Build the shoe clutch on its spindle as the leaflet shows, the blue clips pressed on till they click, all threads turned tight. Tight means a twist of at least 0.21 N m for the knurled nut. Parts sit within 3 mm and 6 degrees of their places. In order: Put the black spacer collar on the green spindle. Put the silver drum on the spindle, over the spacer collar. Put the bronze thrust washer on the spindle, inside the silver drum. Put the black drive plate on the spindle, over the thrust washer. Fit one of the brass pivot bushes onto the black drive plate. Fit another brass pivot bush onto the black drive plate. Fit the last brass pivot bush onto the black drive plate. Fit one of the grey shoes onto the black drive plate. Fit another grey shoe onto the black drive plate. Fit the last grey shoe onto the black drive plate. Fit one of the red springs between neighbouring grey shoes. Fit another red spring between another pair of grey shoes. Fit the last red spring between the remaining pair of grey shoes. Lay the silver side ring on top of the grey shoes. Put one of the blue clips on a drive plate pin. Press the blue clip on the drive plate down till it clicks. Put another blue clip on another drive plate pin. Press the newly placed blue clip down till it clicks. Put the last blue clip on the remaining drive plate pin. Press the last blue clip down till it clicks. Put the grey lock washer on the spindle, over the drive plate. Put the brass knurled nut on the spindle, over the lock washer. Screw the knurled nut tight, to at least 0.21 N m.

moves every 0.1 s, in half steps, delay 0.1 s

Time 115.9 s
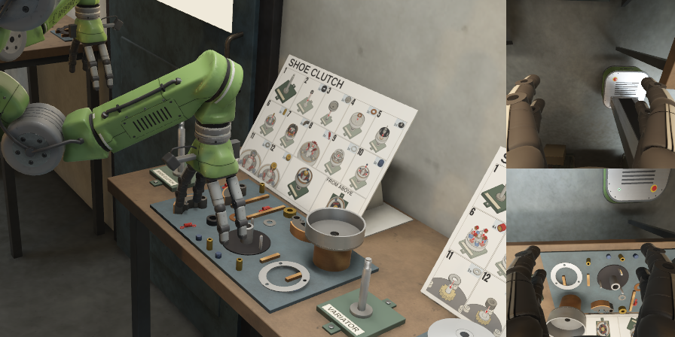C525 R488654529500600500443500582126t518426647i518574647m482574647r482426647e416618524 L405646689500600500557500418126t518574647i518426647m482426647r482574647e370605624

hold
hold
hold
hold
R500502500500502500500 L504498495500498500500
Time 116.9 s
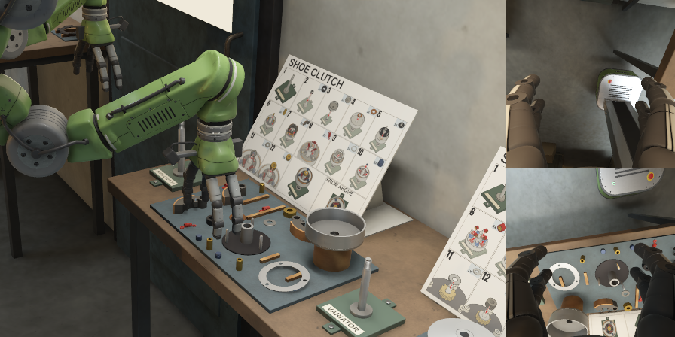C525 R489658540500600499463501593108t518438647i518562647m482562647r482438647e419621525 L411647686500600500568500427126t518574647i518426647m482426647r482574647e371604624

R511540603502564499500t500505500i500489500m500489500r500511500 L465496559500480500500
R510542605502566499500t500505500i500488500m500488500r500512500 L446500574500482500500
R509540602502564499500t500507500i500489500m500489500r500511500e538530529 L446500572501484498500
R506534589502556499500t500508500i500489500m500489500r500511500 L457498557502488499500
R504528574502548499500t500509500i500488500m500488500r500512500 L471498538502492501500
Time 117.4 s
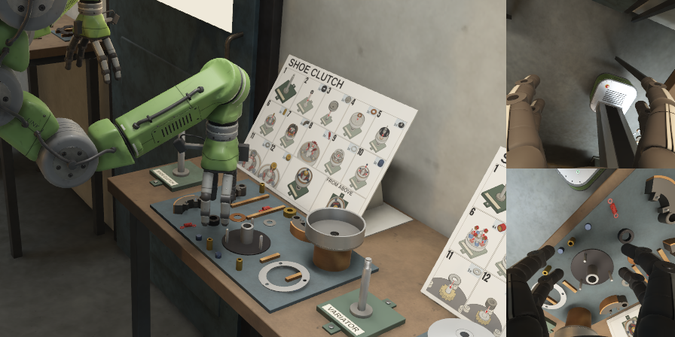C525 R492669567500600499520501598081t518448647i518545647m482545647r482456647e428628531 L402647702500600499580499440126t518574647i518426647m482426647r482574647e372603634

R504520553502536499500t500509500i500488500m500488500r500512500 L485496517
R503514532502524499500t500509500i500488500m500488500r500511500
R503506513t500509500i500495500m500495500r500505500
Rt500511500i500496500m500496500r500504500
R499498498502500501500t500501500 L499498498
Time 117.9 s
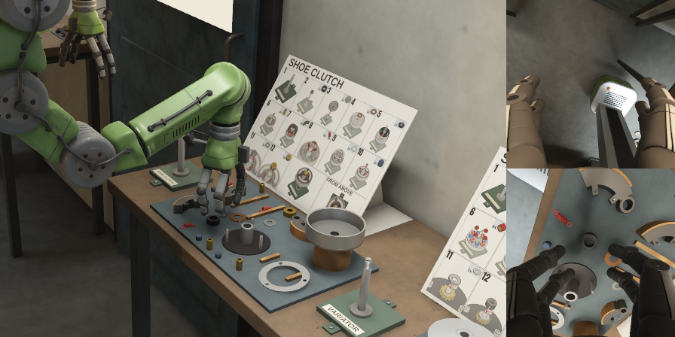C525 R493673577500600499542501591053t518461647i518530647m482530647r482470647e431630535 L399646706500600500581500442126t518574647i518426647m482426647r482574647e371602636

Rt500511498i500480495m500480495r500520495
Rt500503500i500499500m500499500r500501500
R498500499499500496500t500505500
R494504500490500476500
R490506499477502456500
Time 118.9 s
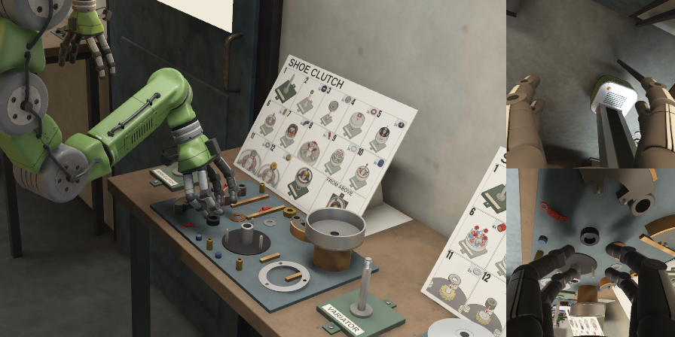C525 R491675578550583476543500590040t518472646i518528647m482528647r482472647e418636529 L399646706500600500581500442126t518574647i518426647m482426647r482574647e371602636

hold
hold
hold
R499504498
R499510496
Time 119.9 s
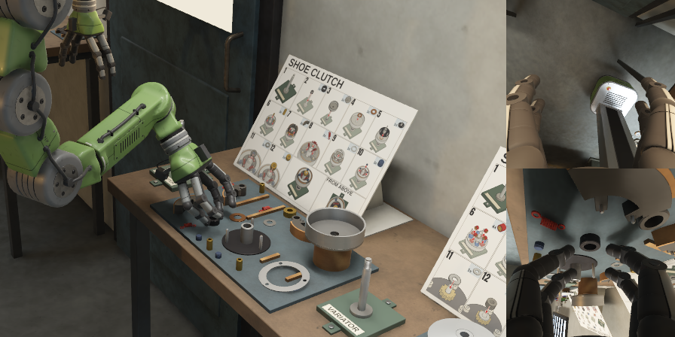C525 R491679578556579473543500590040t518472646i518528647m482528647r482472647e418637528 L399646706500600500581500442126t518574647i518426647m482426647r482574647e371602636

Rt500512500i500487500m500487500r500512500
R499504498t500512500i500487500m500487500r500513500
R499506496499500502500t500507500i500487499m500494500r500506500
Rt500499500i500498499m500495500r500506500
Rt500505498i500491497m500496498r500504498
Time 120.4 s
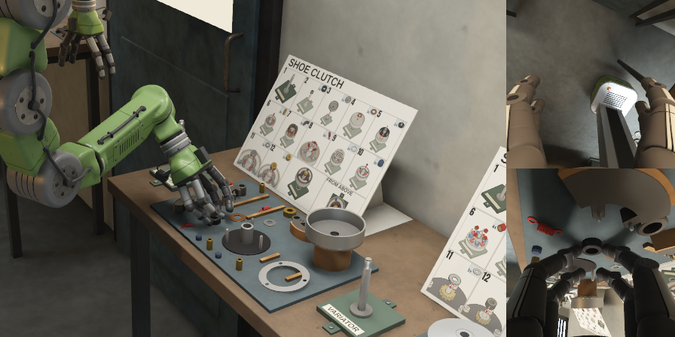C525 R491679578556579474543499590024t518482648i518522649m482514647r482486647e418637528 L399646706500600500581500442126t518574647i518426647m482426647r482574647e371602636

Rt500509496i500486495m500491496r500509496
Rt500512496i500482494m500489495r500511495
Rr500508496
Ri500481494
hold
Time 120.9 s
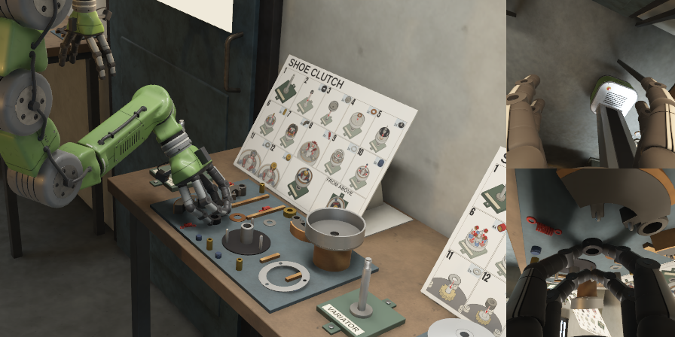C525 R491680578556579474543499590023t518484647i518522648m482506644r482494643e418637528 L399646706500600500581500442126t518574647i518426647m482426647r482574647e371602636

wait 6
R498496493
R498484493
R498460501t500509497i500484495m500497499r500503499
R492442512t500506498i500489497m500501501r500499501
R481434547r500498501
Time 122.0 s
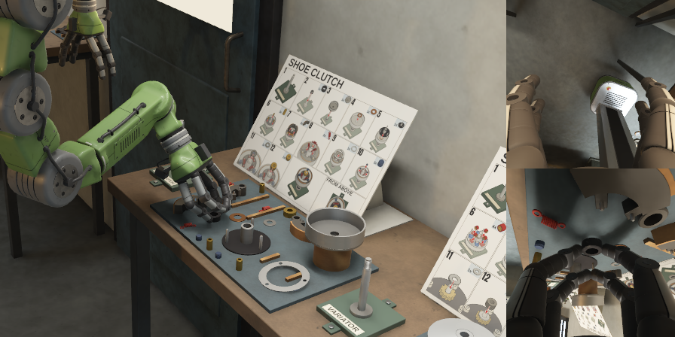C525 R490674578555579474543500590023t518483647i518521648m482506644r482493644e418636529 L399646706500600500581500442126t518574647i518426647m482426647r482574647e372602636

R467436580m500501500
R460440599t500507497i500488496m500499499r500501499
R459442601500502500500t500508497i500486496m500498499r500503499
R459442601t500506498i500490497m500501500r500499500
R458440598
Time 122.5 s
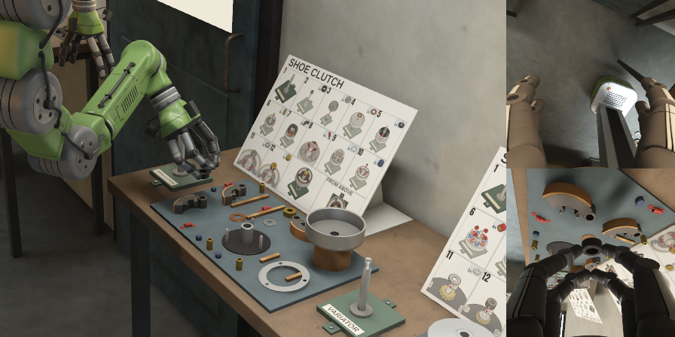C525 R482660598556579473544500590023t518483647i518521648m482507644r482492644e423631544 L399646706500600500581500442126t518574647i518426647m482426647r482574647e371602636

R458440598i500489497r500499500
R458442596t500507497i500488496m500498499r500502499e500430587 Le501502502
R460446592t500508497i500486496m500497499r500503499
R465452581t500509496i500485495m500496498r500504498
R477482554t500510496i500484494m500495498r500505498
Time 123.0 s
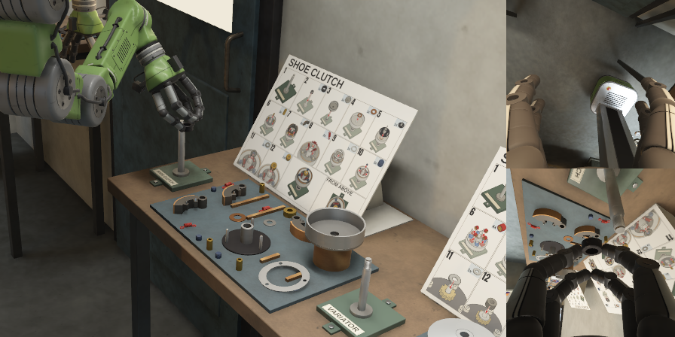C525 R472645624555579472544500590023t519483647i518521648m482507644r482493644e423615568 L399646706500600500581500442126t518574647i518426647m482426647r482574647e371603636

R489506524t500511496i500482494m500494498r500506498
R496514505
Rt500508498i500487496m500499500r500501500
Rt500505499i500491497m500502501r500498501
R499498496t500506498
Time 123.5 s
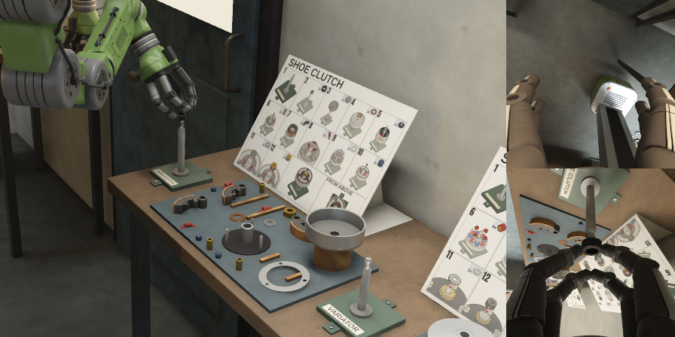C525 R468644632555579473544500590022t519483647i518521648m482506644r482493644e423612574 L399646706500600500581500442126t518574647i518426647m482426647r482574647e371603636

hold
R499498498499500496500
R499498496498498491500
R497508495
R497520495
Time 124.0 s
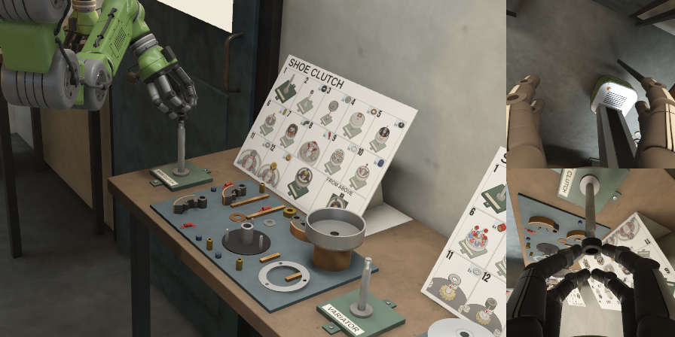C525 R468644632558577473543499590023t519483647i518521648m482508645r482492645e422612574 L399646706500600500581500442126t518574647i518426647m482426647r482574647e371603636

R499532496501500498500
R501542498
R499554498
R499560498
R499566498
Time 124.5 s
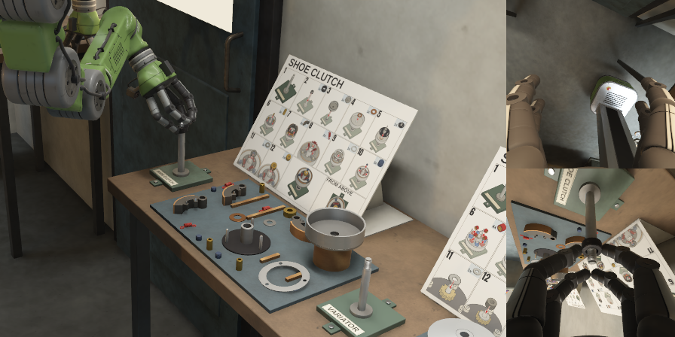C525 R468654632559576473543499590023t519483647i518521647m482508645r482492645e422617573 L399646706500600500581500442126t518574647i518426647m482426647r482574647e371603636

R499566498i500489497m500499499r500501499
R499564498t500508498i500488497m500498499r500502499
R499562498t500509497i500487496m500497499r500503499
R499550496t500510496i500485495m500496498r500504498
R499534496t500511496i501484495m500495498r500505498
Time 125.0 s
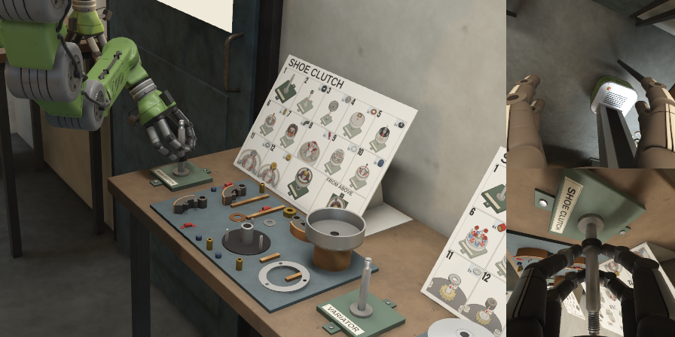C525 R468673632559576472543499590022t519483647i518521647m482507644r482493644e421622573 L399646706500600500581500442126t518574647i518426647m482426647r482574647e371603636

R499516498i501483494m500494497r500506497
R499504498t500508497i501488496m500499499r500501499
Rt500505498i501491497m500502501r500498501
hold
Rt500504498i500493498
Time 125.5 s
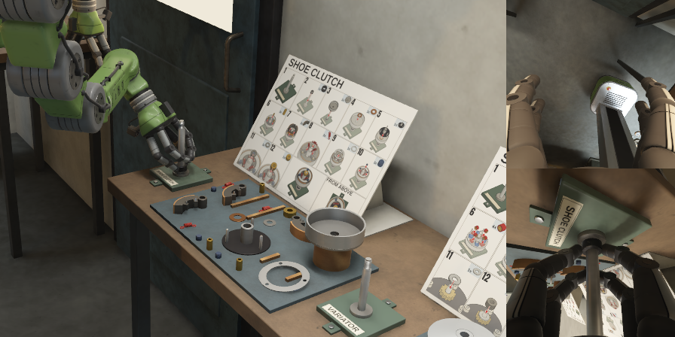C525 R468676632559576473543499590022t519483647i518521648m482507644r482492644e421623572 L399646706500600500581500442126t518574647i518426647m482426647r482574647e371603636

R499500498t500502500i500498500m500499500r500501500
R499502498t500500501i500501500m500499499r500501499
Rt500499500i500501500m500501499r500499499
R499498498t500498499i500502499m500502499r500498499
R492488500t500498499i500502499m500503500r500497500
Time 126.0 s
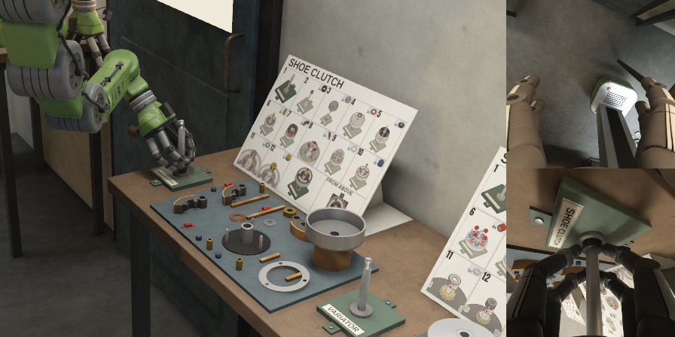C525 R468677632559576473543499590025t519482648i518523648m482507644r482492644e421623572 L399646706500600500581500442126t518574647i518426647m482426647r482574647e371603636

R484476504t500495500i500505500m500508501r500492501
R473460509t500491500i500508500m500516502r500484502
R460446516t500493500i500505500m500515503r500485503
R444426524i500501500m500511502r500489502
R434410527i500499499m500506501
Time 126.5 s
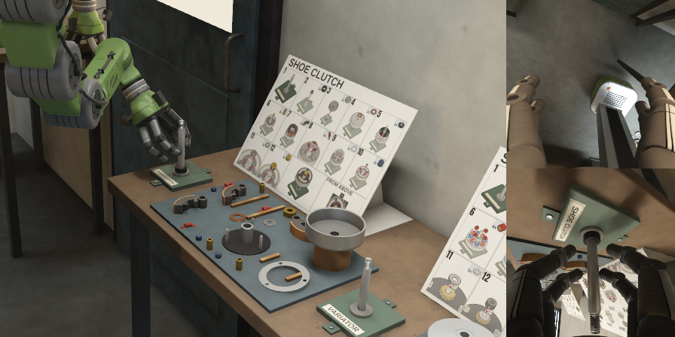C525 R461667635559576473543499590041t519472647i518529647m482523646r482476646e418619575 L399646706500600500581500442126t518574647i518426647m482426647r482574647e371603636

R442400515501502502500t500494500i500504499m500509500r500492500
R464400496502502507500t500489500i500510499m500513500r500487500
R516424459503500511500t500485500i500515500m500516500r500484500
R564450427506500516500t500483500i500517500m500518500r500482500
R590472409506502516500t500483500i500518500m500518500r500482500
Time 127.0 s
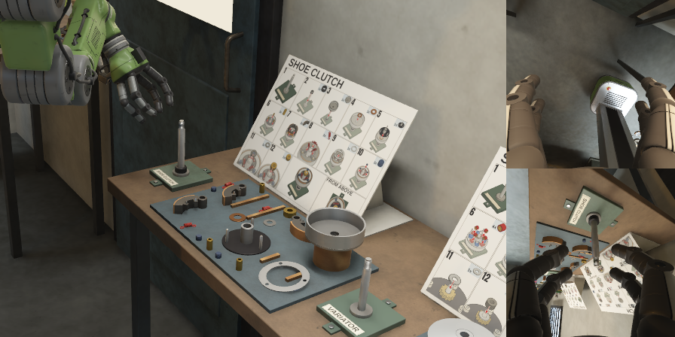C525 R455645634555580476542499591066t519459647i518540647m482540647r482460647e419612571 L399646706500600500581500442126t518574647i518426647m482426647r482574647e372603636

R595480406506502516500t500483500i500518500m500518500r500482500
R594494408506502516500t500483500i500518500m500518500r500482500
R592504409506502516500t500485500i500516500m500516500r500484500
R592514409506500516500
R592518409506500516500
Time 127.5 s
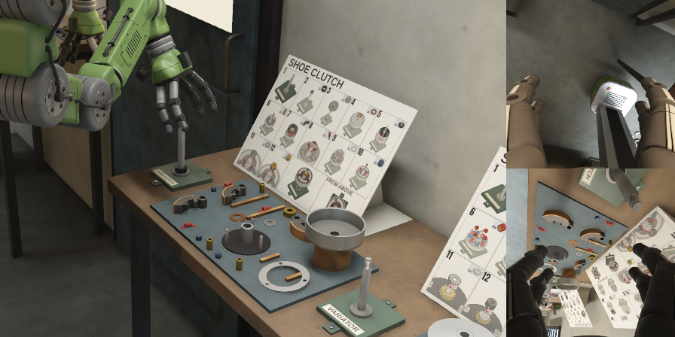C525 R479643611541589481543499590121t519431647i518568647m482568647r482432647e428617554 L399646706500600500581500442126t518574647i518426647m482426647r482574647e371603636

R592522408506502514500
R590522409506502514500
R590524409508500515500
R589522411508500515500
R589522411506500514500
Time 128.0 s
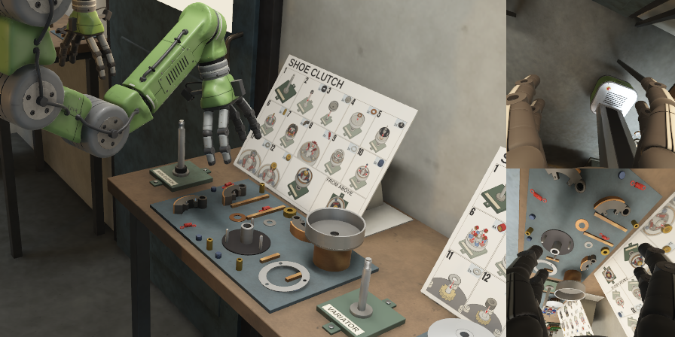C525 R500649590528595487543499590125t519429647i518570647m482571647r482430647e436622546 L399646706500600500581500442126t518574647i518426647m482426647r482574647e371603636

R589522411506500516500
R589522411508500517500
R589522411508500515500
R589522413506500514500
R587522412506500514500
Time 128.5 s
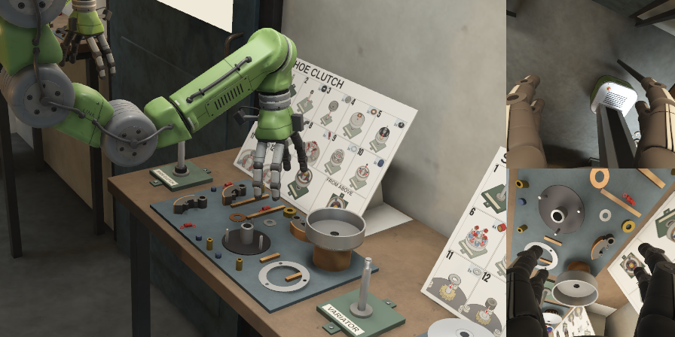C525 R524655568513599494543500590125t519429647i518570647m482571647r482430647e451621540 L399646706500600500581500442126t518574647i518426647m482426647r482574647e371603636

R583520417507500512500
R575518425507500512500
R557512443504500509500
R537506463503500505500
R515502483
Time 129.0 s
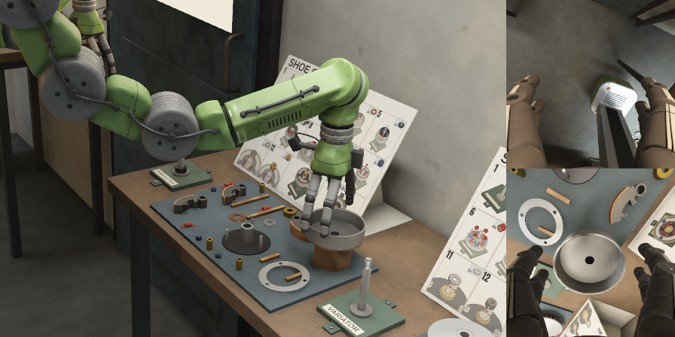C525 R544661548500600499543500590125t519429647i518570647m482571647r482430647e470614534 L399646706500600500581500442126t518574647i518426647m482426647r482574647e371603636

R502498494
hold
hold
hold
hold
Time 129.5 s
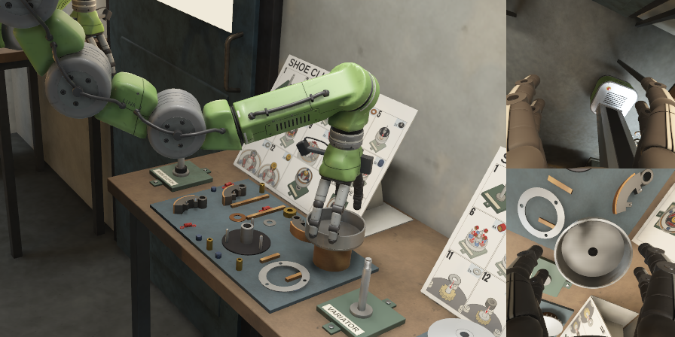C525 R546661546500600500543500590125t519429647i518570647m482571647r482430647e472613533 L399646706500600500581500442126t518574647i518426647m482426647r482574647e371603636

R500500500
R499500502
hold
hold
hold
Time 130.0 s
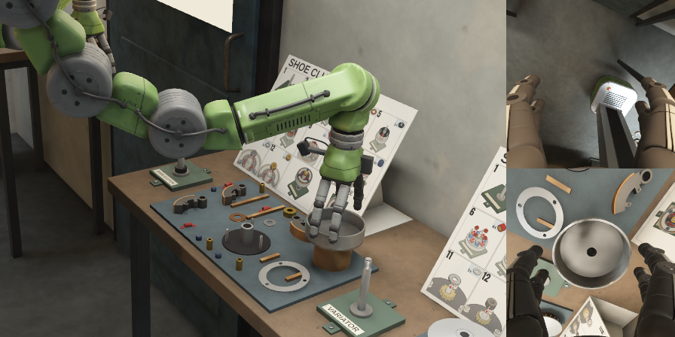C525 R547661546500600500543500590125t519429647i518570647m482571647r482430647e472613533 L399646706500600500581500442126t518574647i518426647m482426647r482574647e371603636

R498500501
R497502503500498500500
R497510503
R498518501t500503500i500498500m500498500r500502500
R498522499t500508500i500492500m500493500r500508500
R499520498t500511500i500489500m500489500r500511500
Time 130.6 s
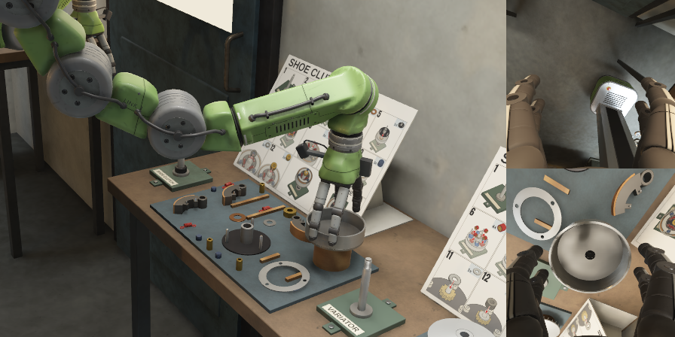C525 R547664547500600500543500591124t519430647i518570647m482570647r482430647e472613534 L399646706500600500581500442126t518574647i518426647m482426647r482574647e371603636

R499510498t500509499i500489499m500490499r500510499
Rt500506499i500490499m500490499r500510499
Rt500496500i500501500m500501500r500501500
R498498499t500504502i500485502m500486502r500515502
Rt500517503i500469501m500469501r500531501
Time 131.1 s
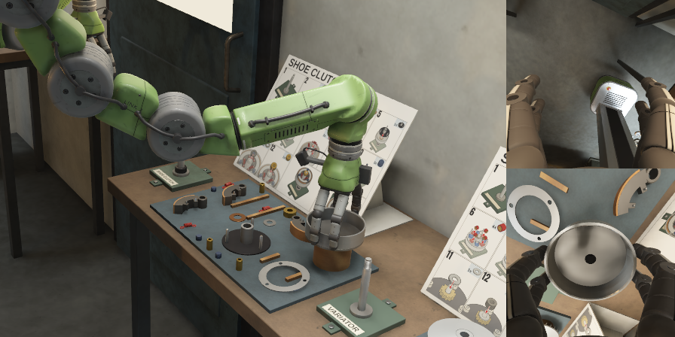C525 R547667547500600500542500591104t519439646i518559646m482560646r482440646e471614533 L399646706500600500581500442126t518574647i518426647m482426647r482574647e371603636

Rt500526501i500458497m500458497r500543498
Rr500543497
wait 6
R497498497
hold
hold
R496480499
R496460499
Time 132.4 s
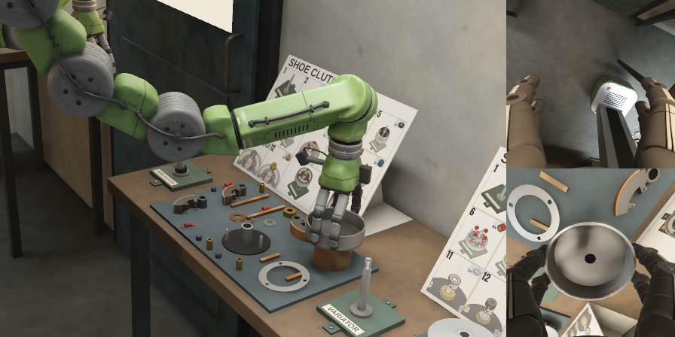C525 R547666547500600500542500591100t519441648i518557647m482557647r482442647e471614533 L399646706500600500581500442126t518574647i518426647m482426647r482574647e371603636

R501440498
R498428499
R498436499
R495450503
R483458516
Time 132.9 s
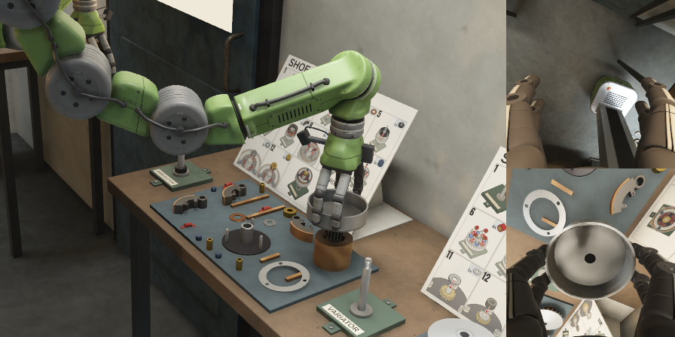C525 R547655546500600500542500591100t519441648i518557647m482557647r482441647e472611533 L399646705500600500581500442126t518574647i518426647m482426647r482574647e371603636

R468458533
R448464554
R430468572
R420472579
R419472581
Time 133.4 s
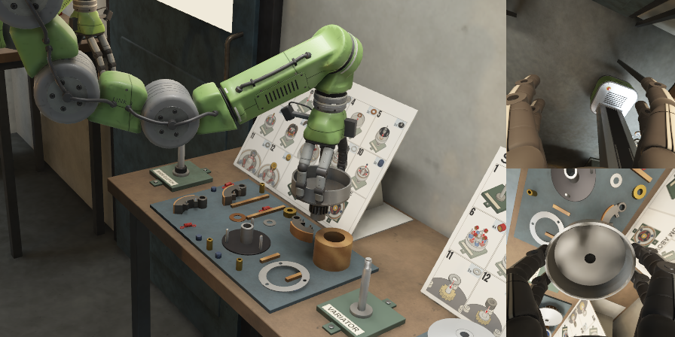C525 R537647557500600500543500590100t519441648i518557647m482557647r482441647e466610537 L400646705499600500581501442126t518574647i518426647m482426647r482574647e371603636

R421474582
R422474580
R422476578
R422474578
R422474580
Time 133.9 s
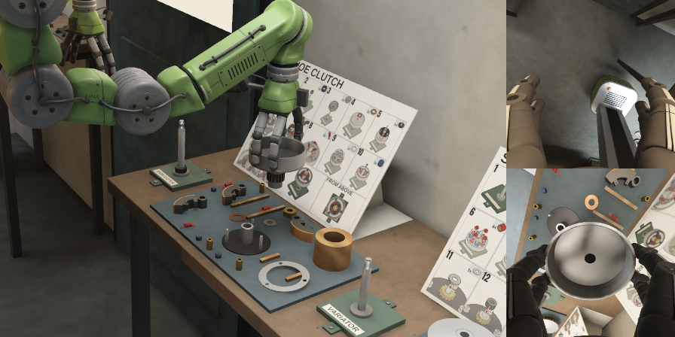C525 R515641580500600500543500590100t519441648i518557647m482557647r482441647e451606545 L399646706500600500581500442126t518574647i518426647m482426647r482574647e371603636

R422474580
R420474579501500502500
R422474578
R422474578
R423474576
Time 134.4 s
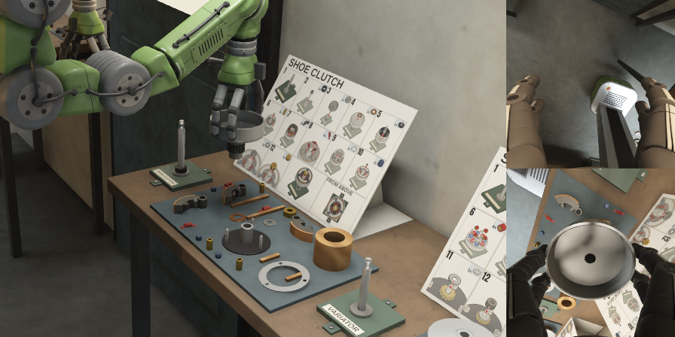C525 R495636601500600500543500590100t519441648i518557647m482557647r482441647e442600551 L399646706500600500581500442126t518574647i518426647m482426647r482574647e371603636

R425474575
R431476570e481470530 Le501502502
R443478555
R461482537
R479490517
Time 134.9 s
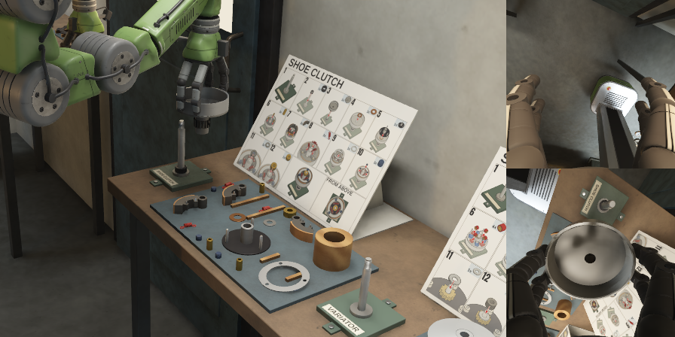C525 R478631618499600500543500590100t519441648i518557647m482557647r482442647e438595557 L399646706500600500581500442126t518574647i518426647m482426647r482574647e371603636

hold
hold
hold
hold
hold
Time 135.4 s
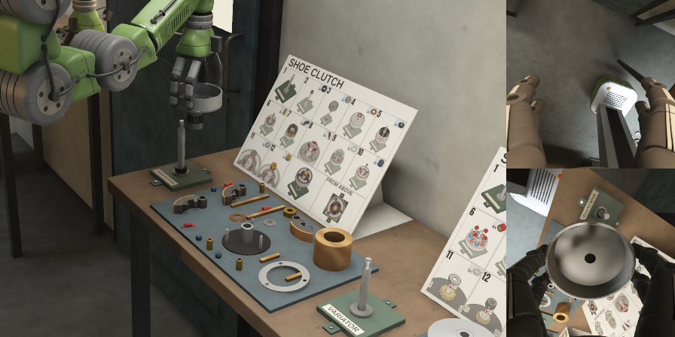C525 R476631620499600500543500590100t519441648i518557647m482557647r482441647e437595559 L399646706500600500581500442126t518574647i518426647m482426647r482574647e371603636

hold
R499494496
Rt499523501i501459497m501459497r501543497
hold
R499492496
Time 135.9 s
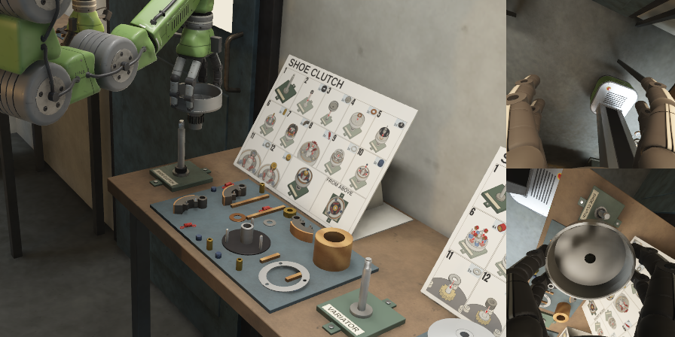C525 R476631620499600500543500590100t519441648i518557647m482557647r482441647e437595559 L399646706500600500581500442126t518574647i518426647m482426647r482574647e371603636

hold
R492492506i501459497m501459497r501543497
R481494524i501459497m501459497r501543497
R470492541i501459497m501459497r501543497
R465492552502498501500i501459497m501459497r501543497
R466494549i501459497m501459497r501543497
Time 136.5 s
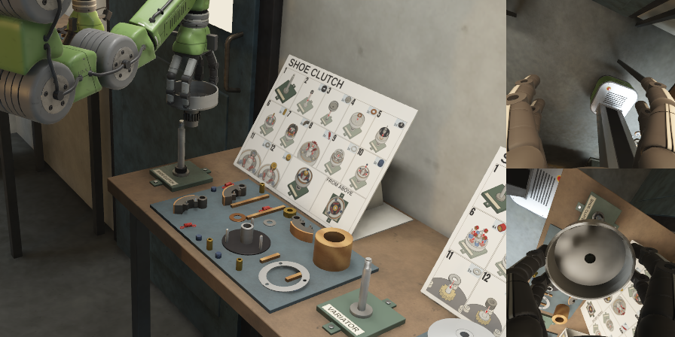C525 R473631625499600500543500590100t519441648i518557647m482557647r482441647e437595562 L399646706500600500581500442126t518574647i518426647m482426647r482574647e371603636

R474498532i501459497m501460497r501543497
R486504515i501459497m501459497r501543497
R495510503i501459497m501459497r501543497
R499520496i501459497m501459497r501543497
R500526494i501459497m501459497r501543497
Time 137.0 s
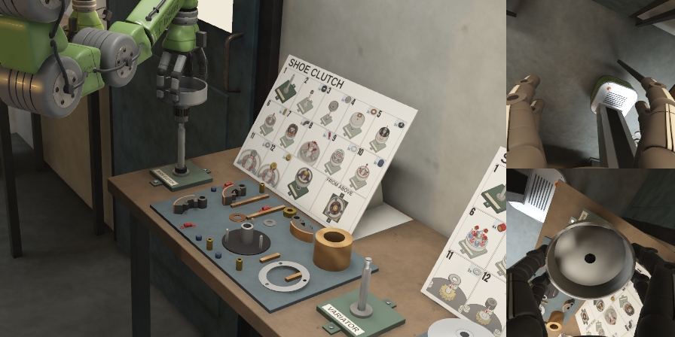C525 R467633634499600500542500591100t519441648i518557647m482557647r482441647e436597567 L399646706500600500581500442126t518574647i518426647m482426647r482574647e371603636

R499538496t499523501i501459497m501459497r501543497
R499548498i501459497m501459497r501543497
R499558498i501459497m501459497r501543497
R499558498i501459496m501459497r501543497
R499556496i501459496m501459497r501543497
